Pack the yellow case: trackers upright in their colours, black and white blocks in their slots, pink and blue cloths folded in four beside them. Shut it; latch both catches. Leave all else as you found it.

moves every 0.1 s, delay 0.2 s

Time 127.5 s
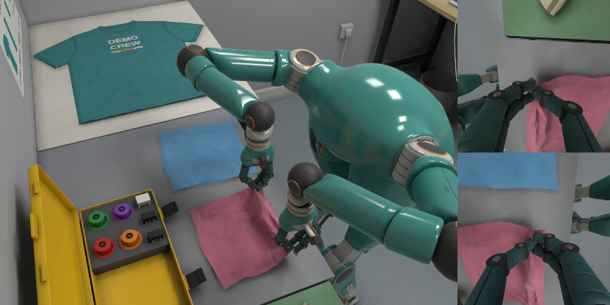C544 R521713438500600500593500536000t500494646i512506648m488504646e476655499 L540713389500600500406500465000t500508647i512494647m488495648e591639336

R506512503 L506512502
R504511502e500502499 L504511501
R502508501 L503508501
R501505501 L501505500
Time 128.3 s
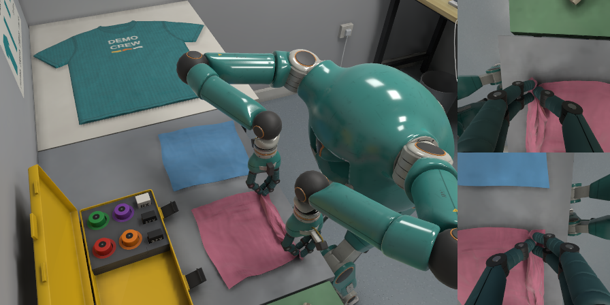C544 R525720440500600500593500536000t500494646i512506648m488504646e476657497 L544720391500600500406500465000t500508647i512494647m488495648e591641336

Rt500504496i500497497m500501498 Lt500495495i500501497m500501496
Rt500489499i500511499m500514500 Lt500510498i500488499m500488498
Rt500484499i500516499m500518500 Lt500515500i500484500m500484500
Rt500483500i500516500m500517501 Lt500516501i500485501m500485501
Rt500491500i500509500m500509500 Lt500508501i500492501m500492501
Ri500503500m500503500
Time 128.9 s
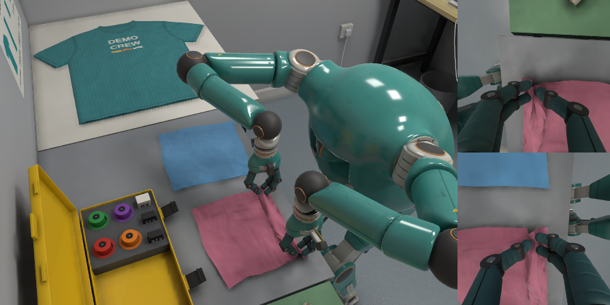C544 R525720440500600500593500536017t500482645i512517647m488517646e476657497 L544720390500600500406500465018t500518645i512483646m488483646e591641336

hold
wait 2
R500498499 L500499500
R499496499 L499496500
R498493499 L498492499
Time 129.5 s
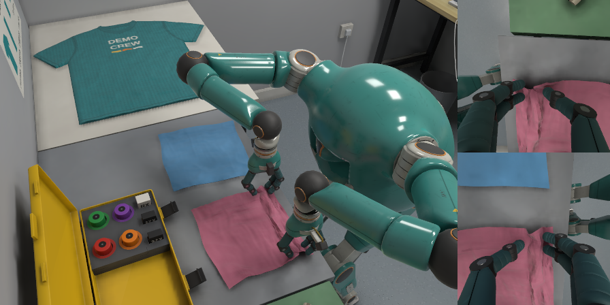C544 R525720440500600500593500536029t500477645i512522647m488522646e476657497 L544720391500600500406500465028t500523646i512478647m488478647e591641336

R496490499 L496490498
R492489497 L493490497
R489489496 L489490496
R485491495 L485491494
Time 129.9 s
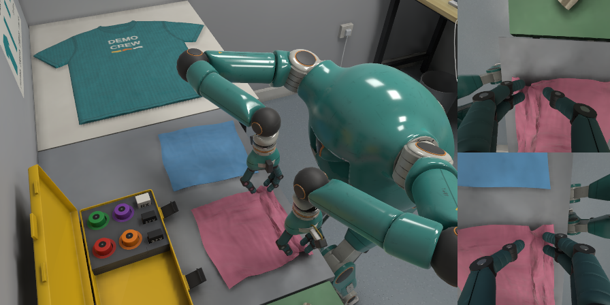C544 R523716439500600500593500536028t500477645i512522647m488522646e476655498 L542716390500600500406500465028t500523646i512478647m488478647e591640336

R481494493 L482493493e493497503
R478496492 L479496492e491496504
R477496492 L478497491
R480497493 L480497492
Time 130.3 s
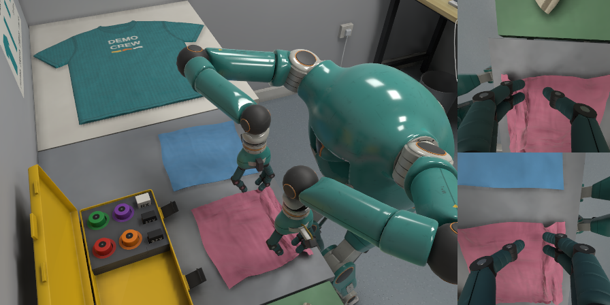C544 R515713436500600500593500536028t500477645i512522647m488522646e476655501 L534713387500600500406500465028t500523646i512478647m488478647e588639337

R484498494 L483497494
R488498496 L489498496
R492499497 L493499497
hold
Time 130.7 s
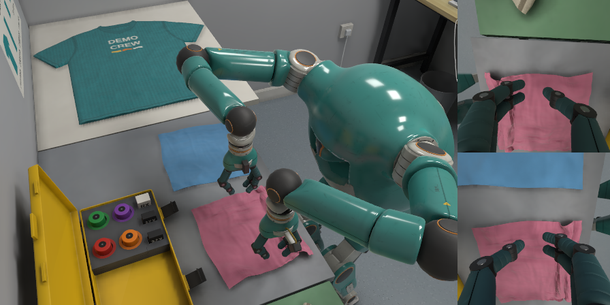C544 R508712434500600500593500536028t500477645i512522647m488522646e476655502 L527712384500600500406500465028t500523646i512478647m488478647e585639338

L499500499
hold
hold
R500502501 L501502501
R500504501 L501505501
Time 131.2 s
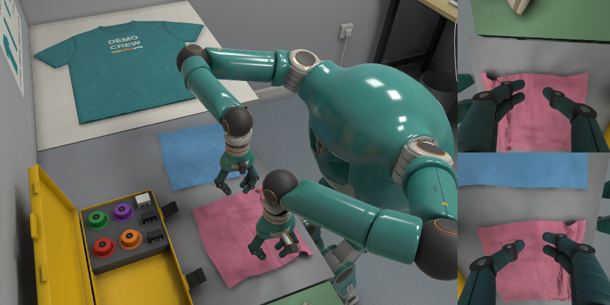C544 R507712433500600500593500536028t500477645i512522647m488522646e476655502 L526712384500600500406500465028t500523646i512478647m488478647e584639338

R500508501 L501508502
R501512501 L502511503
R501514502 L503514504
R501515502 L503515504
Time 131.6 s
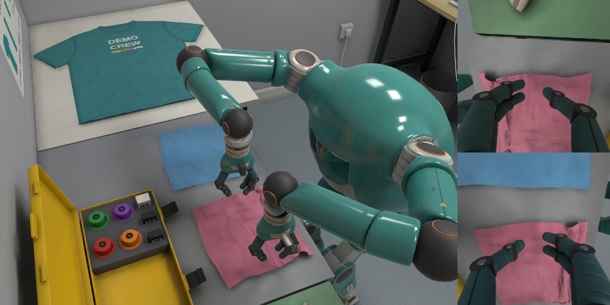C544 R507715434500600500593500536028t500477645i512522647m488522646e475657502 L526715385500600500406500465028t500523646i512478647m488478647e584640338

R500514502 L502514503
R500511501 L501511502
R500508500 L501508502
R500506500 L501506501
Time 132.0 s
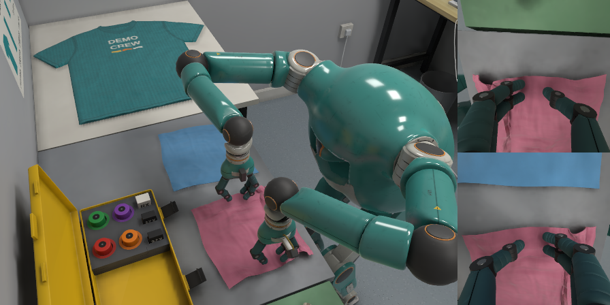C544 R507721434500600500593500536028t500477645i512522647m488522646e475660503 L527721386500600500406500465028t500523646i512478647m488478647e582643338

R500505501 L500505500
R500504500 L500504500
R500502500 L500502500
L500502500
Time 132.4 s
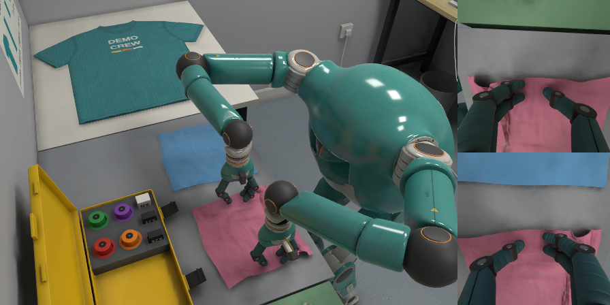C544 R507723435500600500593500536028t500477645i512522646m488522646e475662503 L527723386500600500406500465028t500523646i512478647m488478647e581644338

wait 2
Rt500504500i500496500m500496500 Lt500494500i500505500m500505500
hold
Rt500504500m500496500 Lt500494500i500505500m500505500
Rt500504500i500496500m500496500 Lt500494500i500505500m500505500
Rt500504500m500496500 Lt500494500i500505500m500505500
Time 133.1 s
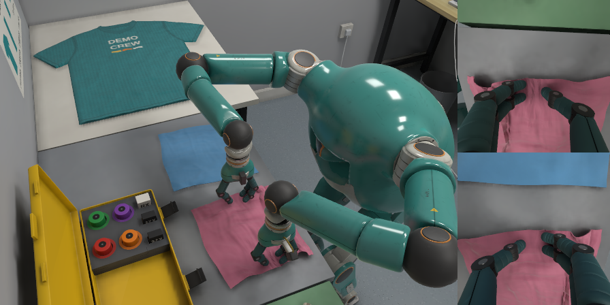C544 R508723435500600500593500536022t500480645i512518646m488519646e475662503 L527723386500600500406500465019t500518646i512482647m488482647e581644338

Rt500504500i500497500m500496500 Lt500495500i500505500m500505500
Rt500504500i500497501m500496500 Lt500495500i500505500m500505500
Rt500504500i500497501m500496500 Lt500495500i500505500m500505500
Rt500504500i500497500m500496500 Lt500495500i500505500m500505500
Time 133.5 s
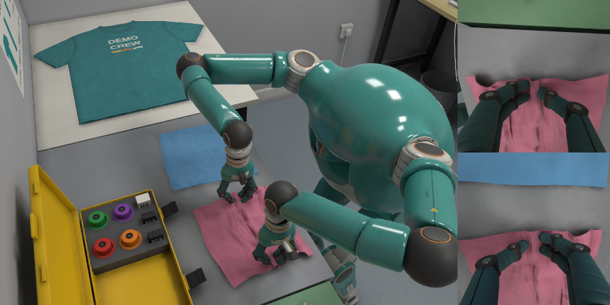C544 R508723435500600500593500536013t500484645i512515646m488515646e475662503 L527723386500600500406500465007t500512646i512487646m488487647e581644338

Rt500504500i500496500m500496500 Lt500495500i500505500m500505500
Rt500504500i500496500m500496500 Lt500495500i500505500m500505500
Rt500504500m500496500 Lt500499500i500506500m500506500
Rt500504500i500496500m500496500 Li500507499m500507499
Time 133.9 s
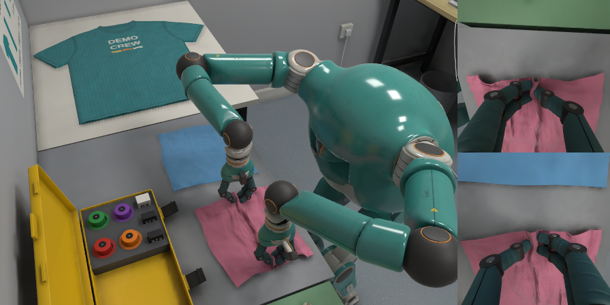C544 R507723435500600500593500536004t500489645i512511646m488510646e475662503 L527723386500600500406500465000t500507646i512491647m488492647e581644338

Rt500504500m500496500 Lt500496499i500503499m500503499
Rt500505500i500496500m500495500 Lt500489495i500507496m500507496
Rt500506500m500495500 Lt500482492i500512494m500511494
R500502500t500501499i500495500m500494499 Lt500479489i500515492m500515492
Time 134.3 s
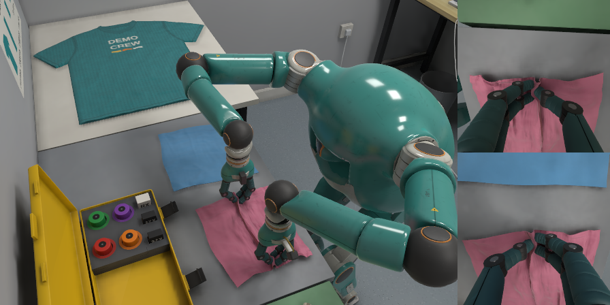C544 R508723435500600500593500536000t500492646i512508647m488507647e475662503 L527723386500600500406500465000t500508647i512493648m488494648e581644338

Ri500494500m500497499
Ri500493499 Li500515493
Rt500507498i500497499m500495498 Lm500514493
Rt500514494i500493496m500491496
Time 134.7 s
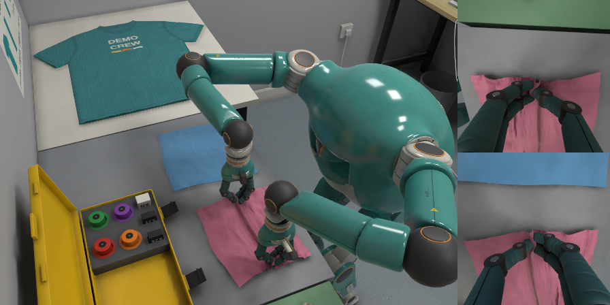C544 R508723435500600500593500536000t500490647i512504647m488506648e475661503 L527723386500600500406500465000t500506646i512493647m488495647e581644338

Rt500519491i500489494m500486493
Rt500520489i500487493m500484492
hold
Rt500519490m500486493
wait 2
R500499501 L501500499
R500496501 L501497499
R500491500 L500492500e502494501
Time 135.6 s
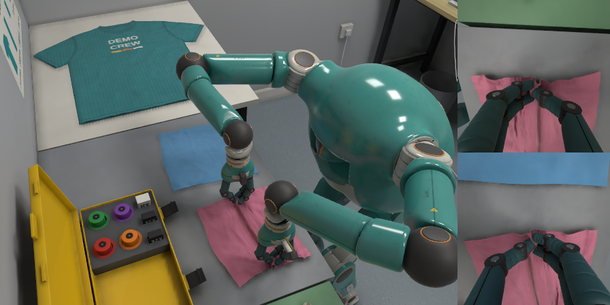C544 R508723434500600500593500536000t500493646i512505646m488504647e475661503 L527723386500600500406500465000t500506646i512493647m488495647e581644338

R500487500 L500487500e503491502
R500483500 L500483500
R500481500 L500481500
R501479500e502485500 L499479500e502497501
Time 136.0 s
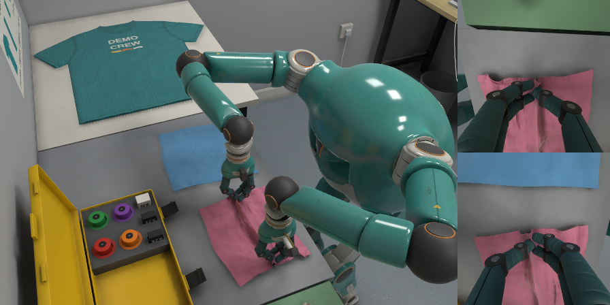C544 R508718434500600500593500536000t500493646i512505646m488504646e475659503 L527718386500600500407500465000t500506646i512493647m488495647e583641338

R501479500 L500479500e504492502
R501479500 L501480500e505489503
R503480501 L501480501
R504479501 L502480501
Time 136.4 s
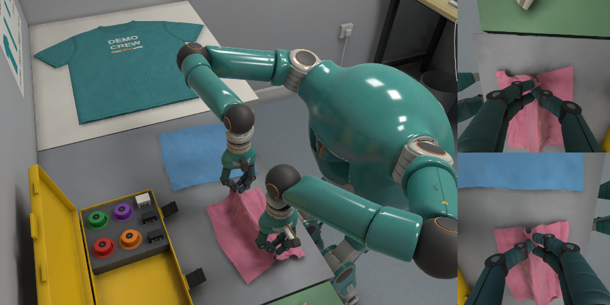C544 R508709434500600500593500536000t500493646i512505646m488504646e476653503 L527709386500600500407500464000t500506646i512493647m488495647e585637339

R504479501 L503480501
R505480502 L504480502
R506482502 L505481502
R507484503 L506483502
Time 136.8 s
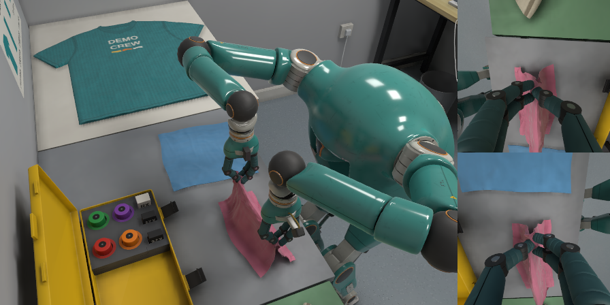C544 R510700435500600500593500536000t500493646i512505646m488504646e477648503 L529700387500600500406500465000t500506646i512493647m488495647e587634340

R509485503 L507485503
R508488503 L507488503
R507491503 L506491502
R505494502 L505494502
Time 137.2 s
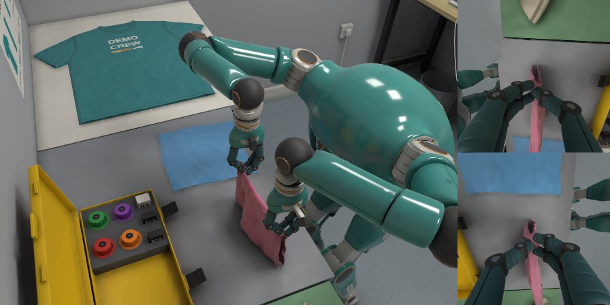C544 R513693436500600500593500536000t500493646i512505646m488504646e478645502 L532693388500600500407500465000t500506646i512493647m488495647e589632340

R504497501 L504497502
hold
hold
hold
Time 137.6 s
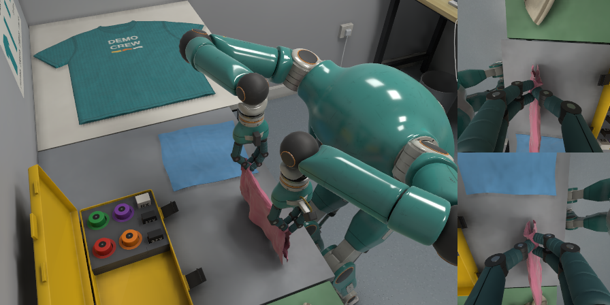C544 R515691437500600500593500536000t500493646i512505646m488504646e479643502 L533692389500600500406500465000t500506646i512493647m488495647e590632340

hold
hold
hold
hold
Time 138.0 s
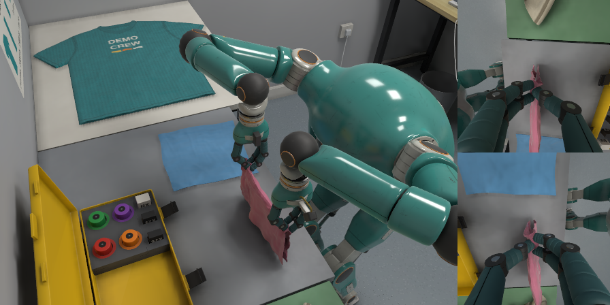C544 R515691437500600500593500536000t500493646i512505646m488504646e479643502 L533692389500600500406500465000t500506646i512493647m488495647e590632340

hold
hold
hold
hold
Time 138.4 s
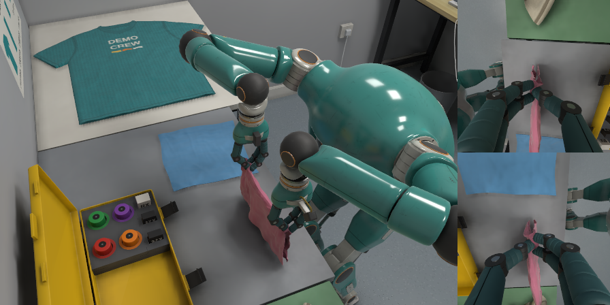C544 R515691437500600500593500536000t500493646i512505646m488504646e479643502 L533692389500600500406500465000t500506646i512493647m488495647e590632340

hold
hold
hold
hold
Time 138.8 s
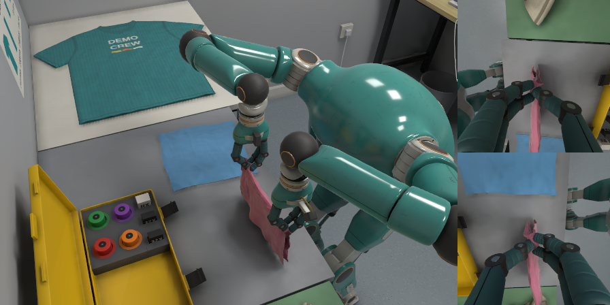C544 R515692437500600500593500536000t500493646i512505646m488504646e479643502 L533692389500600500406500465000t500506646i512493647m488495647e590632340

hold
hold
R500501500 L500501500
R499503500 L499503499
R497505499500500499500 L497505499
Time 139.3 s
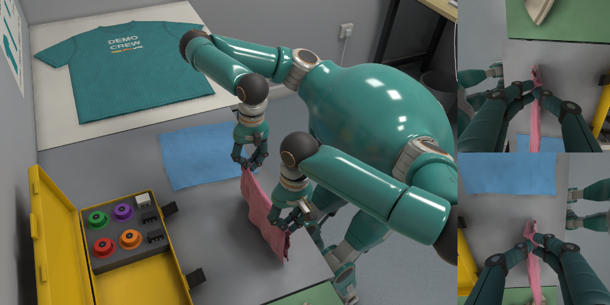C544 R515692437500600500593500536000t500493646i512505646m488504646e479644502 L533692389500600500406500465000t500506646i512493647m488495647e590632340

R495507498501501498500 L495507498501500499500
R492508497501501497500 L493508497501500497500e493500502
R490508496501500497500 L490508496501500496500
R487508496502500496500 L487507495502500495500
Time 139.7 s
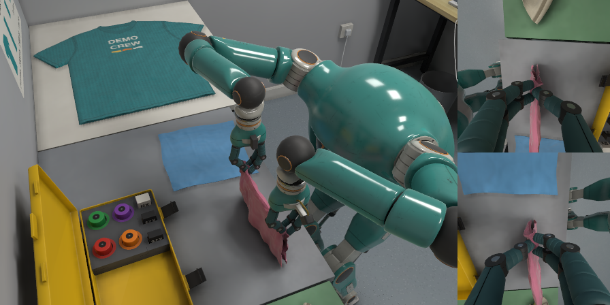C544 R513694436503600501594497535000t500493646i512505646m488504646e478646502 L531695388502600501406502465000t500506646i512493647m488495647e588633340

R485508495502500494500 L485508494503500494500
R484508494502500494500 L484507493502500494500
R484507494502500494500 L485507494502500494500
R484506495503500494500 L485507494502500494500
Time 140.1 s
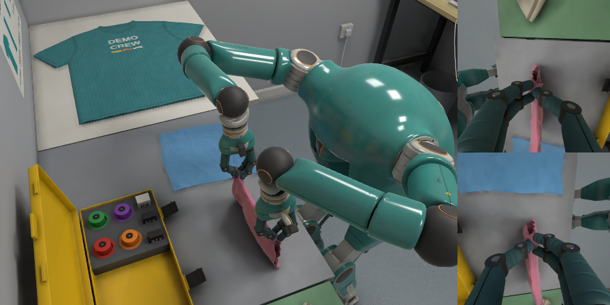C544 R507698434511599504593489535000t500493646i512505646m488504646e477650502 L525698386511599504407511465000t500506646i512493647m488495647e581635342

R484507495502500495500 L485507494502500495500
R485507494502500495500 L485507494502500495500
R485508494502500494500 L485507494502500494500
R485508494502500494500 L485507494502500494500
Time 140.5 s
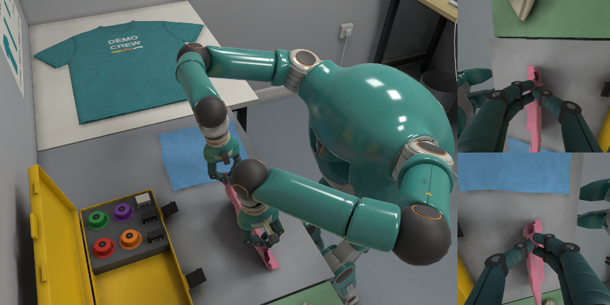C544 R500701431520598507592479534000t500493646i512505646m488504646e476654501 L519701383519598507409521465000t500506646i512493647m488495647e574638344

R485508495502500495500 L485508494502500494500
R485509495503500495500 L486509494502500494500
R486510495503500494500 L487510494503500494500
R487512495502500493500 L487511494503500494500
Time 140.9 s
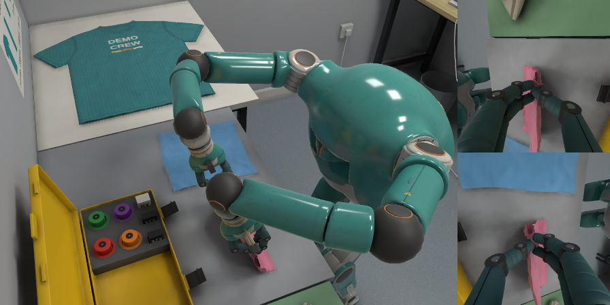C544 R494704429529595511589469533000t500493646i512505646m488504646e476658497 L512704381529595511411531466000t500506646i512493647m488495647e565642348

R487512496502500493500 L487512495502500494500
R487512496503500494500 L488512495502500493500
R488513496503500494500 L488513495502500493500t500482490
R489513496502500495500 L489513495502500495500
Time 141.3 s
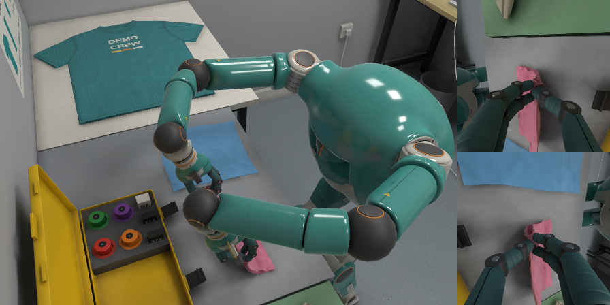C544 R489709427539591515585459532000t500493646i512505646m488504646e476663493 L507709379538591515415541468000t500506646i512493647m488495647e557647352

R489513497502500496500 L489513495502500496500
R489514496501500497500 L490513495501500497500
R490514497501500498500 L491514496500500498500
R492512498501500499500 L492512497500500498500
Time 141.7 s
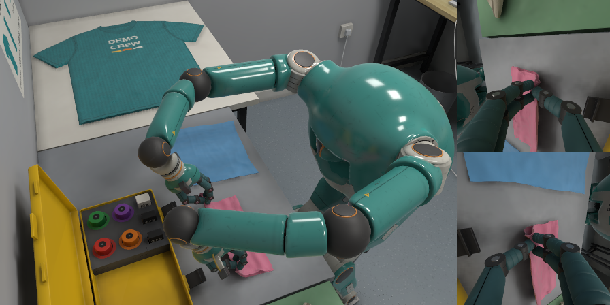C544 R484715425545588517582452531000t500493646i512505646m488504646e477667488 L502715377545588517418548469000t500505646i512493647m488495647e550654357

R493510498 L493510497
R495508498500500500500 L495507498
R497505499 L497505498500500500500
R498502500
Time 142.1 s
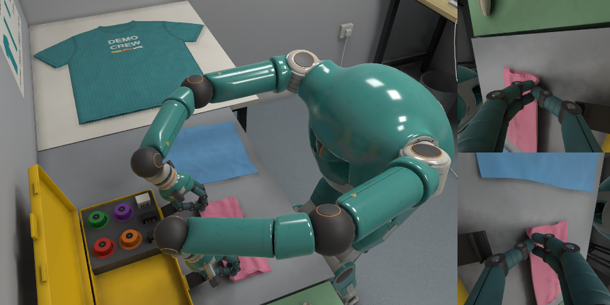C544 R481720424547587518581450531000t500493646i512505646m488504646e478670485 L499720376546587518419550469000t500505646i512493647m488495647e546658361

hold
hold
Rt500518491m500487494
R499500500500500501500t500510494i500494496m500494496 L500500500499500502500t500490494i500508496m500507496
R499499500499500503500t500495498i500507499m500508499 L500499500499500504500t500506499i500495499m500493499
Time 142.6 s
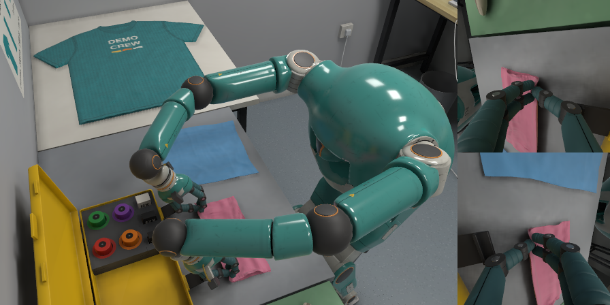C544 R481720424546587517581450531000t500493646i512505646m488504646e478670485 L499720376546587518419550469000t500505646i512493647m488495647e546658361

R499499500498500505500t500485499i500516500m500517500 L500499499498500505500t500516500i500486500m500484500
R499498500498500506500t500483501i500517501m500518501e497498505 L499499499498500506500t500518500i500484500m500483500e507489494
R499499500497500506500t500483501e497492507 L499499500498500506500i500489501m500488501
R498500500497500506500t500487501i500505500m500506500 L498499500498500506500t500509500i500495500m500495500
